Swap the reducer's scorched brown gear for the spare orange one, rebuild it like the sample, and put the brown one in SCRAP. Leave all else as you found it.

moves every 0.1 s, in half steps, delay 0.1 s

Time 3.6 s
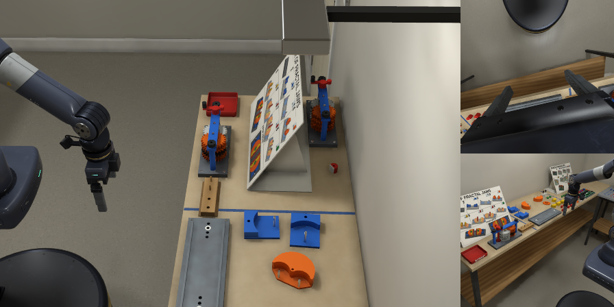C541 R421757509500600500505500600110e356652534

hold
B503500500
B512500500
R500500500 B524499500
R504502500 B536498500
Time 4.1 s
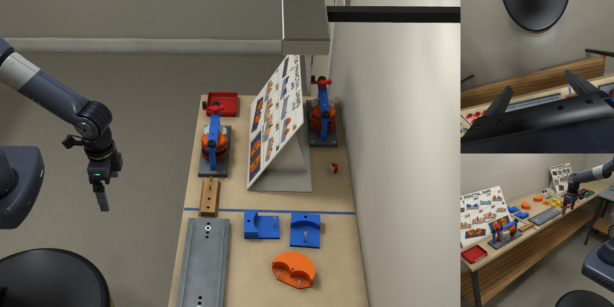C541 R424757509500600500505500600110e358652534

B546498500
B554498499
B561498499
B564498500
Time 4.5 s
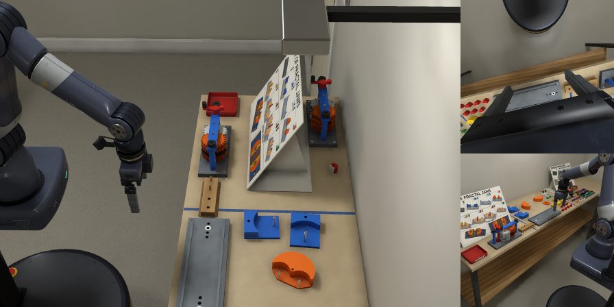C541 R445757507500600500505500600110e376652532

B564498500
B565498500
B561498499
B555498499
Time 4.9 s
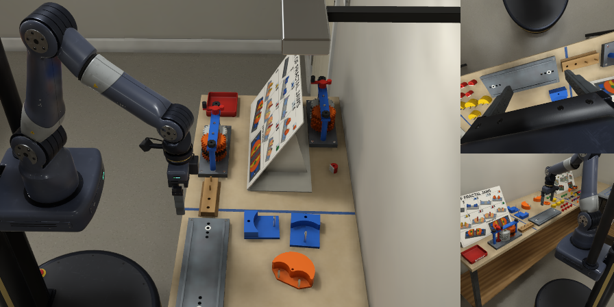C541 R473757505500600500505500600110e404652530

B546498500
B538498500
B526499500
B514500500
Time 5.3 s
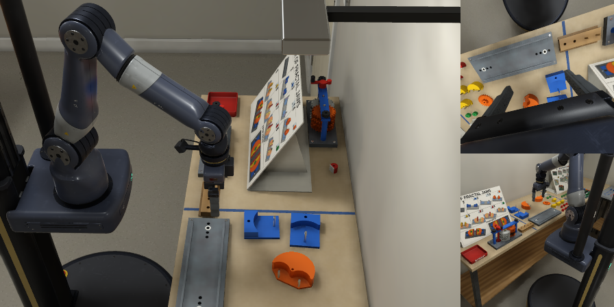C541 R492757503499600500505500600110e425652528

hold
hold
hold
hold
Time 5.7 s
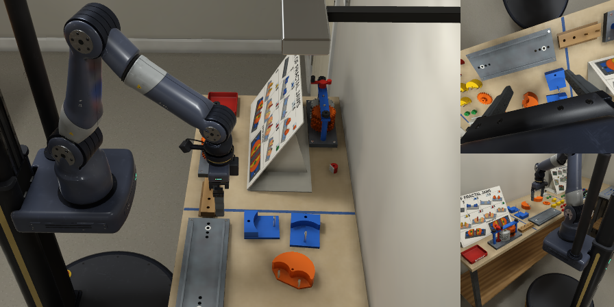C541 R493757503500600500505500600110e428652528

R497498544
R492496589
R492494611
R494496609
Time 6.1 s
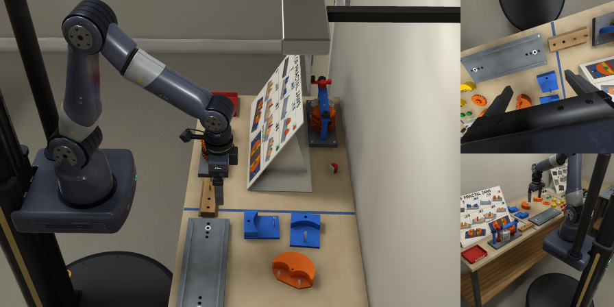C541 R493757518500600499505501600110e425650533

R493496607
R494496609
R492496609
R493496607
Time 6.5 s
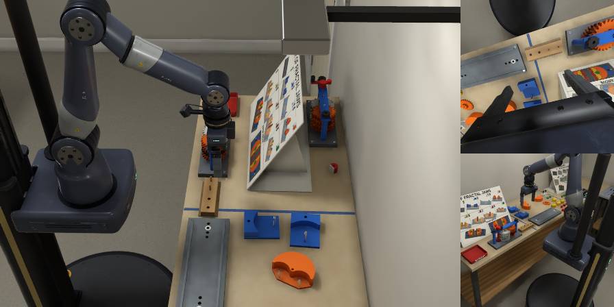C541 R492756538500600499505501600110e423649538

R493496607
R493496607
R493496607
R493496607
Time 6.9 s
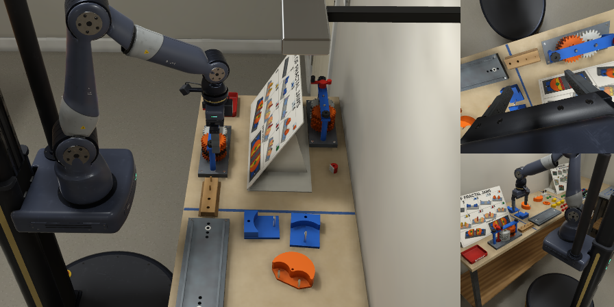C541 R491756561500600499505501600110e423650544

R493496607
R494496609
R493496607
R493496605
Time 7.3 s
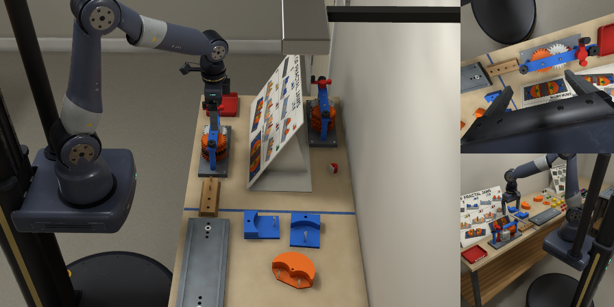C541 R490755584500600499505501600110e426651551

R493496605502502500500
R493500603
R495518579
R495534546
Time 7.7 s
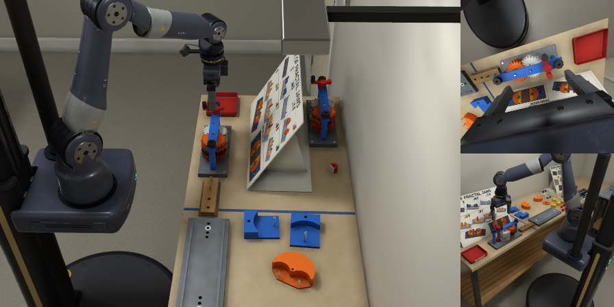C541 R489755607500600499506501600110e430655561

R497526520
R498508504
hold
hold
hold
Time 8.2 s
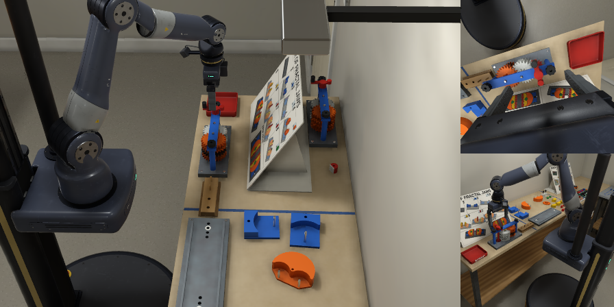C541 R489760611500600500506500600110e433657566

hold
hold
R500498496
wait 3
R500506498502500500460
R500514498502500500460
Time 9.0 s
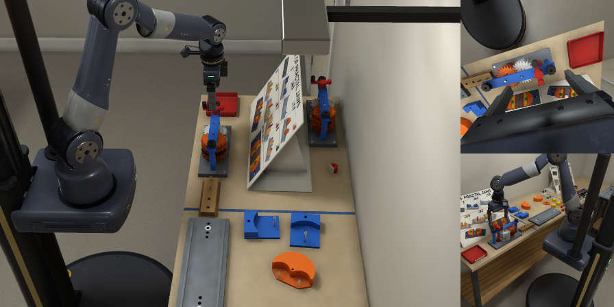C541 R489760611500600500506500600109e433657566

R500520500500500500460
R500518500500500500460
R500518500500502500460
R500518500500502500460
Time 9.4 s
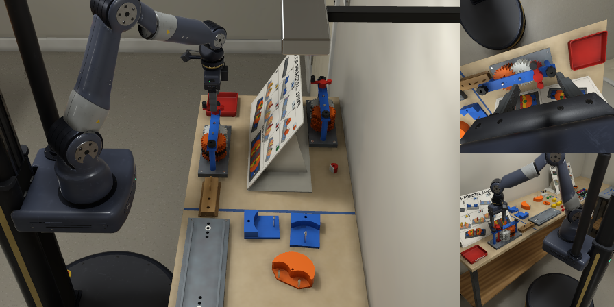C541 R489764611500600500506500600073e434658567

R500520500500500500465
R500522500
R500522498
R498518498
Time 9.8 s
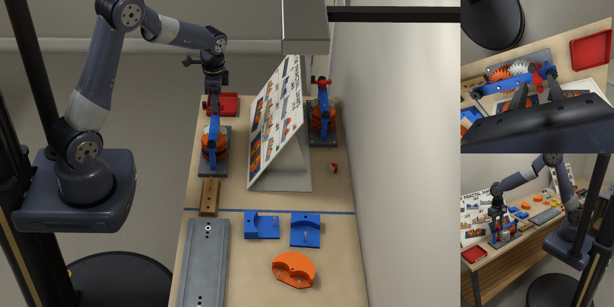C541 R489769612500600500507500600034e437660569

R498510498
hold
hold
R498498498500500500478
hold
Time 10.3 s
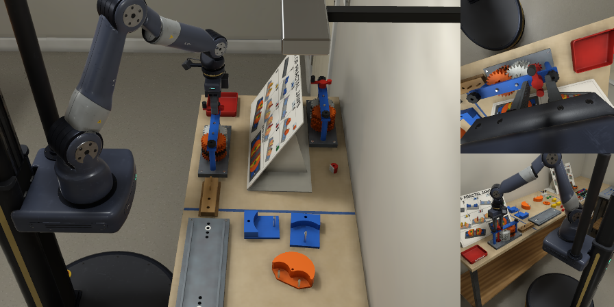C541 R489771612500600500507500600034e437661570

hold
R500500498
hold
hold
R500500498500514500500
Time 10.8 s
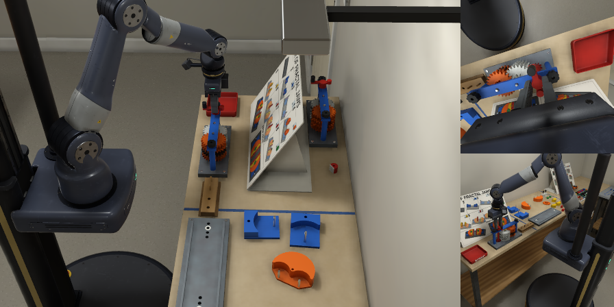C541 R489771612500600500507500600023e437661570

R500500498500528500500
R500500498500534500500
R498500498502534500500
R498500496502534500500
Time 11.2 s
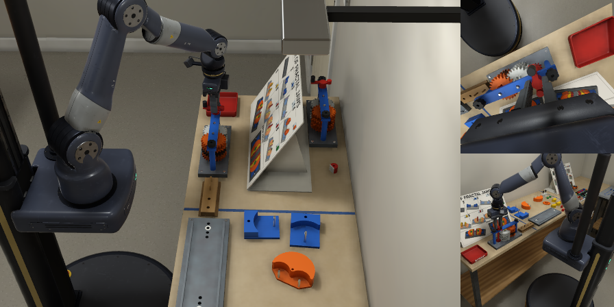C541 R489771612500600500526500597023e437661570

R500500496500534500500
R500500498500534500500
R498498498500532500500
R498490498500520500500
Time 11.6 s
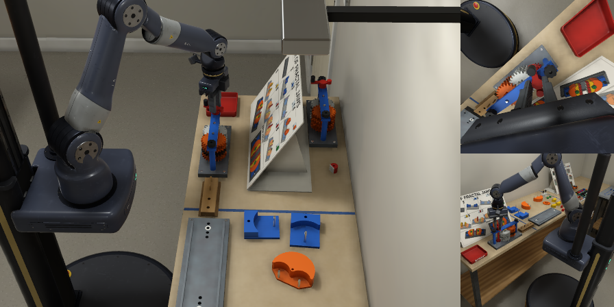C541 R489771612500600500550500587023e437661569

R500480498
R500476498
R500482498
R498486498
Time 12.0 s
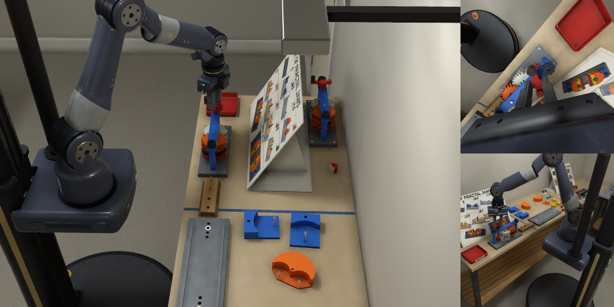C541 R489768612500600500555500584023e436659568

hold
hold
hold
R500490498
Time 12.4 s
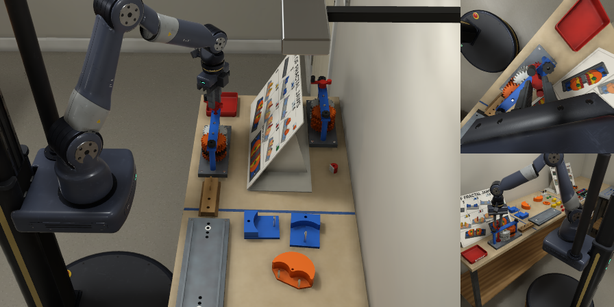C541 R489767612500600500555500584023e436659568

R502478500500498500500
R513462511500488500500
R526456528500476500500
R546472549500458500500
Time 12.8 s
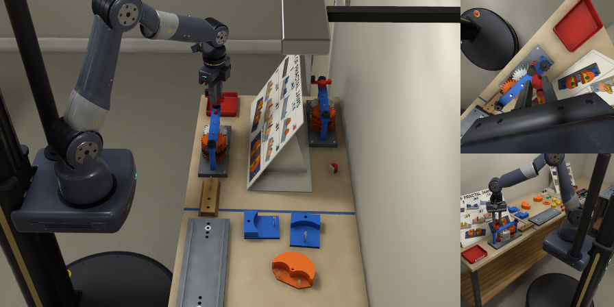C541 R491761614500600500549500587023e435659568

R559494564500444500500
R556520562500442500500
R548536551502448498500
R532544534502468498500
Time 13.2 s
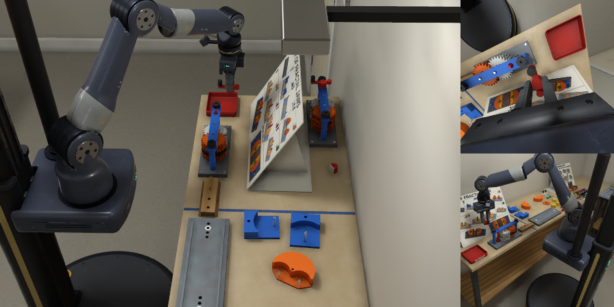C541 R503762626499600499512501599023e443667576

R517548519
R509556507
R504564504
R500570500
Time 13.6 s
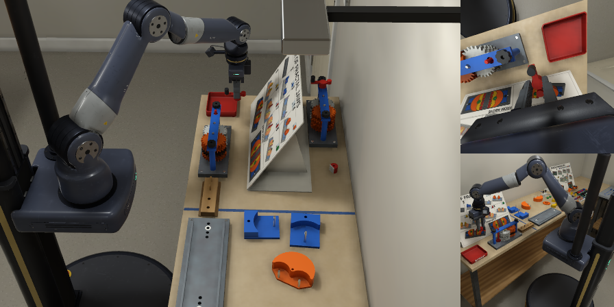C541 R507775630500600500503500600023e451676583

R498574500
R498576498
R498574498
R500554498
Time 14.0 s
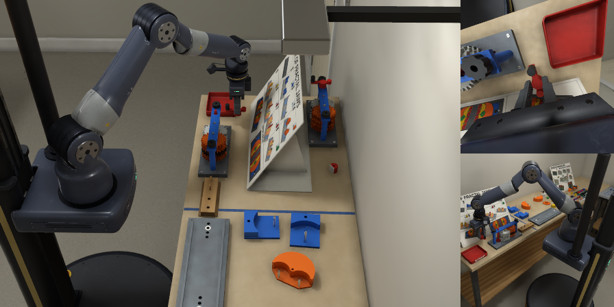C541 R507790631500600500503500600023e454682586

R500532498
R498520498
R498518498
R498514498
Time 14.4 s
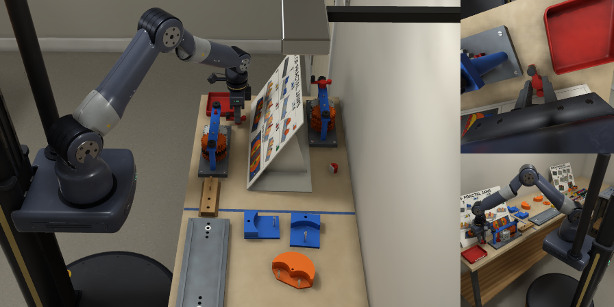C541 R507797631500600500503500600023e456686588

R500510498
hold
hold
R500498498
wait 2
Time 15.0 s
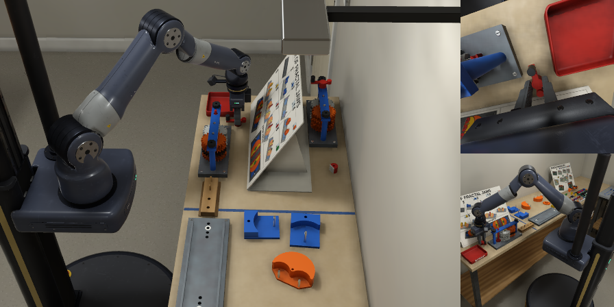C541 R507799631500600500503500600023e457687588

hold
R498498498500500500515
R498498498500500500512
hold
hold
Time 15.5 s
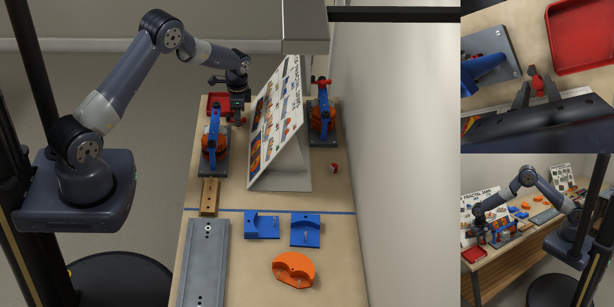C541 R507799631500600500503500600035e457687588

R498484500
R500450500
R500420498
R498408496
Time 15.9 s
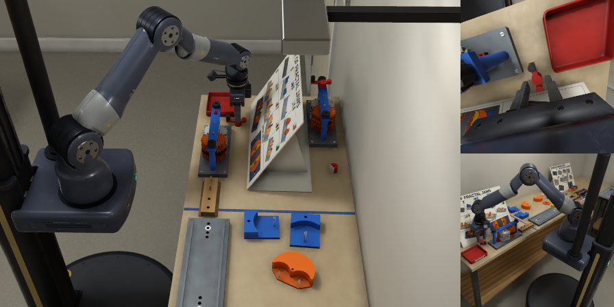C541 R507789631500600500503500600035e454682586

R498410496
R496414496
R492424495500502500500
R487436491500508500500
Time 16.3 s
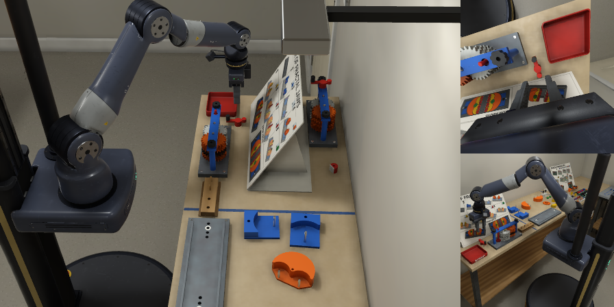C541 R507773630500600500504500600035e450676582

R483450489500522500505
R483466489500552500500
R483476489500576502500
R483484487500586502500
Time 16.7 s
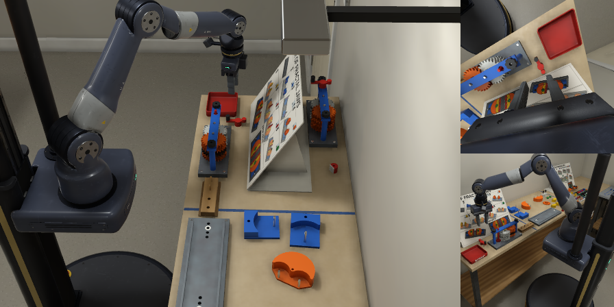C541 R503763628500600500538500592040e445669578

R481486485500588500500
R477490486500586500500
R475494484500586500500
R475496484500586502500
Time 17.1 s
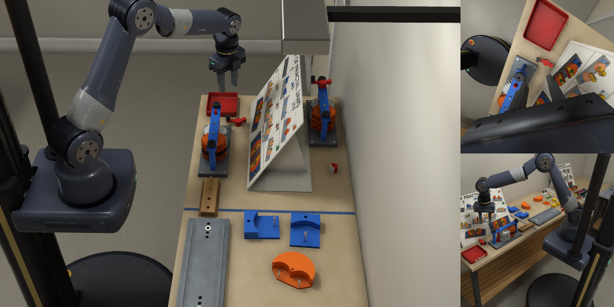C541 R500761626500600500582500558040e442666576

R475498484500588502500
R475500484500586500500
R477500484500586500500
R479502485500586500500
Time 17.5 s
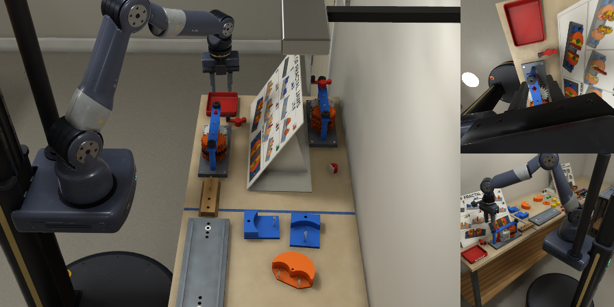C541 R494761623500600500600500496040e439663574

R481510485500578500500
R483524487500556500500
R485530489500532502500
R492518495500514502500
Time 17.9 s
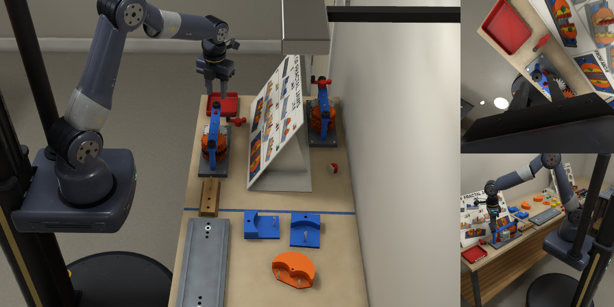C541 R491765620500600500586500448040e437661572

hold
hold
R500520498500500498494
R502538500
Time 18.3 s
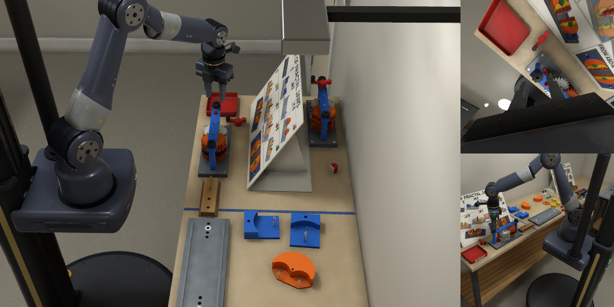C541 R490767620500600501584500445039e437662573

R502536500
R500524498
R500512498
R500504498
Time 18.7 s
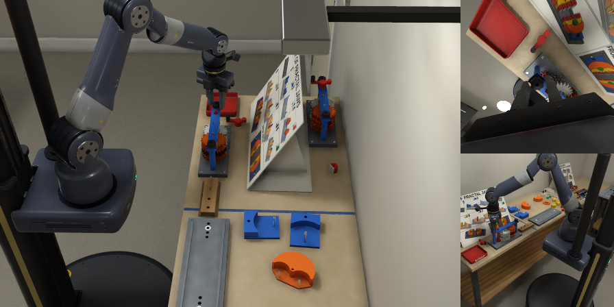C541 R490774620500600500584500445034e440664575

hold
R498498498500500500481
hold
hold
hold
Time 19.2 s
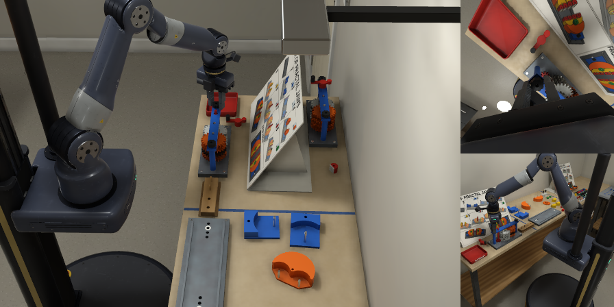C541 R490774620500600500584500445024e440665575

hold
hold
R500498498500450500500
R500498498500400500500
R500498498500382500500
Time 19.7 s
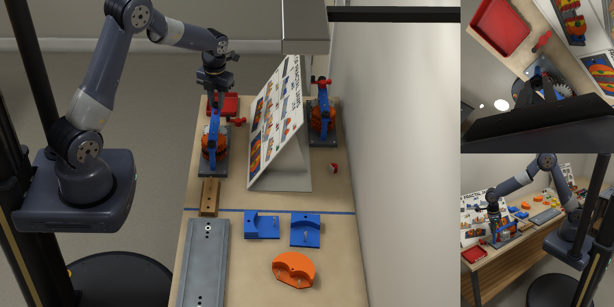C541 R490774620500600500591500458023e440665575

R500498498500382498500
R500498498500380498500
R502498498500382498500
R502498498500382498500
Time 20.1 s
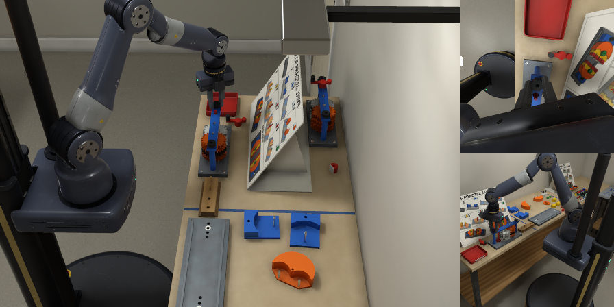C541 R490774620499600500585501553023e440665575

R502498498502382498500
R502498498502382498500
R502498498502382498500
R502498498502382498500
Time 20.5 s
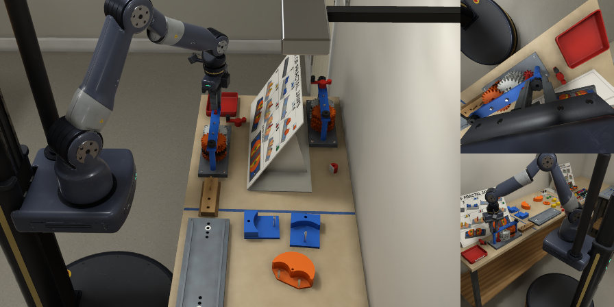C541 R490774620499600500524500597023e440665575

R502498500502382498500
R502498500502380498500
R502498500502380498500
R502498500502380498500
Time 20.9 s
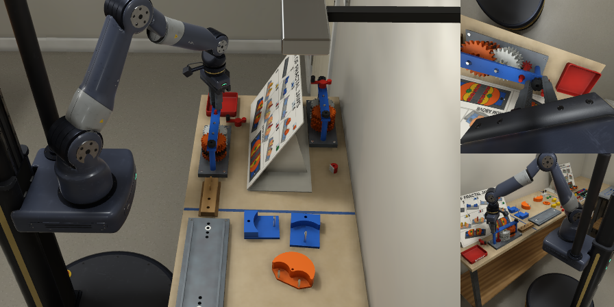C541 R490774620500600499440500580023e440665575

R502498500502382500500
R502498500502382500500
R502498500502382500500
R500498500502380500500
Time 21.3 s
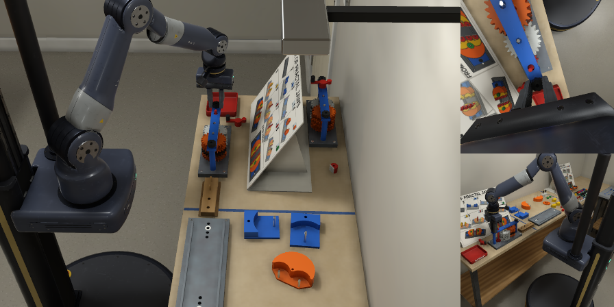C541 R490774620500600499400500505023e440665575

R500498500502382500500
R500498500502382500500
R500498500502382500500
R500498500502380500500
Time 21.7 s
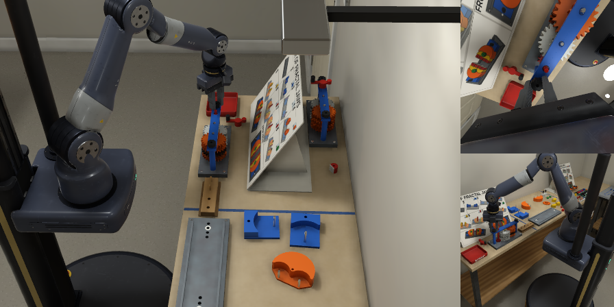C541 R490774620500600499433500425023e440665575

R500498500502382500500
R500498500500382500500
R500498500500388500515
R500498498500430500509
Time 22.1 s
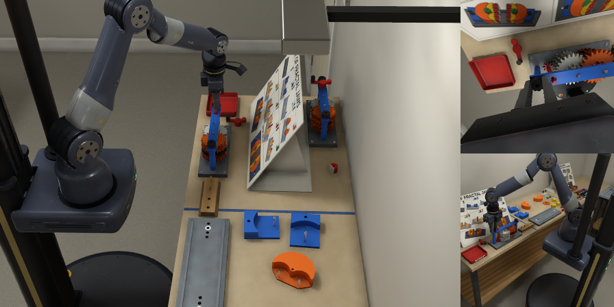C541 R491774620500600500516500401023e440665575

R498498498500476500500
hold
R498498498500508500500
R500498498500550500500
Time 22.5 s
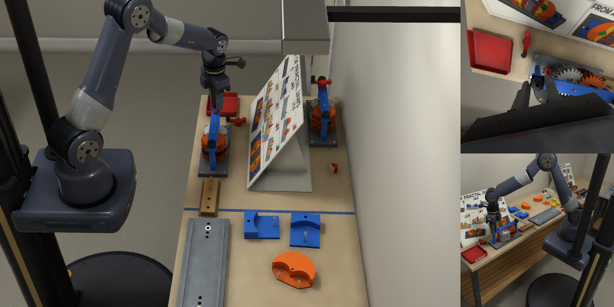C541 R490774620500600500546500411032e440665575

R500498498502594500500
R500498498502616500500
R498498498500618500500
R498498498500618502500
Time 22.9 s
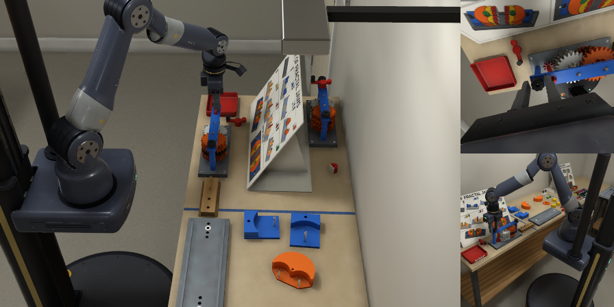C541 R491774620500600500478500402032e440664575

R498500498500618502500
R500500498500620500500
R500498498500618500500
R498498498500618500500
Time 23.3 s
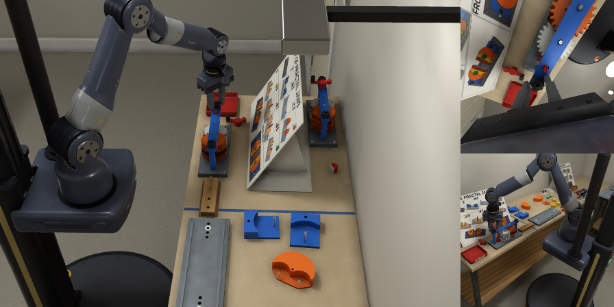C541 R491774620500600500416500446032e440665575

R498498498500620502500
R498498498500618502500
R500498498500616500500
R500500498500620500500
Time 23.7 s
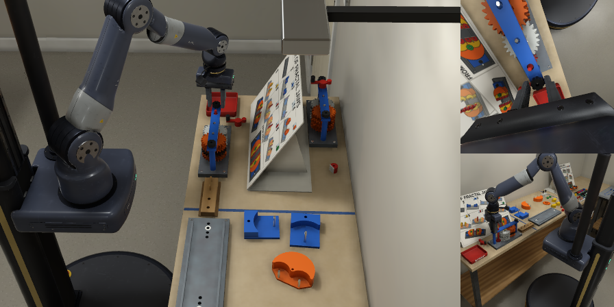C541 R490774620500600500405500530032e440665575

R500500498500618500500
R500498498500618500500
R498498500500620500500
R498498498500620500500
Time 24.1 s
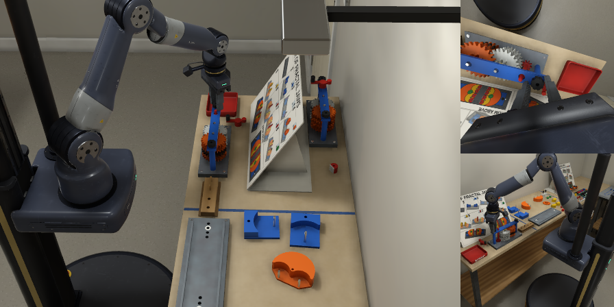C541 R491774620500600500463500593032e440665575

R498498498500618500500
R500498498502618500500
R500498498502618500500
R500500498500618500500
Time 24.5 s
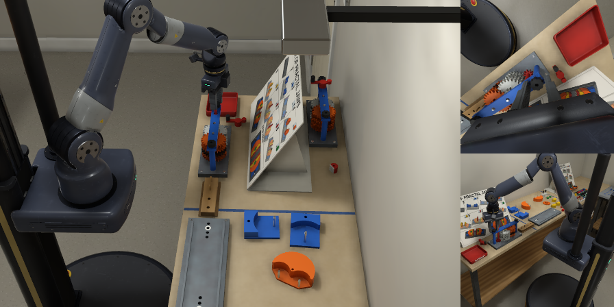C541 R491774620500600500549500587032e440665575

R498500498500618500500
R498498498500618500500
R498498498500618500500
R500498498500620500500
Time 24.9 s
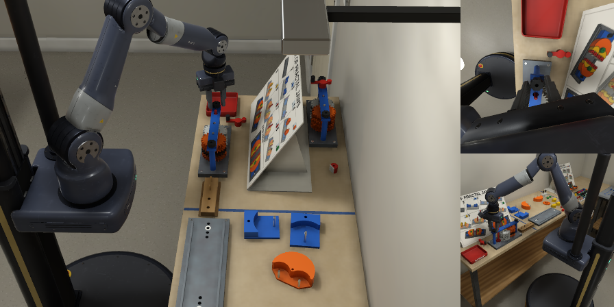C541 R490774620500600500598500519032e440665575

R500498498502612500500
R500498498502570500500
R498498498500526500500
hold
